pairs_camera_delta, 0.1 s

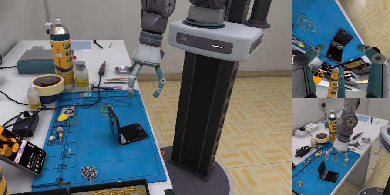R -18 -20 642, -21 93 30, 53 37 -76, 80, tips 0 -49 123, 40 23 123, -40 23 123. Camera 431, 5 -87 -49

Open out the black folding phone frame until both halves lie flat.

position x=+0 y=+21 z=+16 rotation rx=-2.5 ry=+1.9 rz=+2.4 grip=-10 thumb thumb_x=+0 thumb_y=+7 thumb_z=+0 index index_x=-5 index_y=-3 index_z=+0 middle middle_x=+5 middle_y=-3 middle_z=+0
